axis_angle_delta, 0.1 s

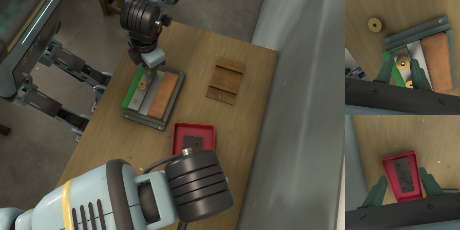R 622 -252 159, 0 0 -100, -97 -24 0, 63. L 406 48 52, -1 0 -100, 83 -55 0, 33. Base. Camera 597 -279 663, -12 32 -94, 94 33 0

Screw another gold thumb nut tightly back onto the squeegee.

right position: 0.0 0.0 0.0
left position: 0.0 0.0 0.0; rotation: 0.00 0.00 -1.00 0.5; gripper: 0.0
base: 0.0 0.0 0.0
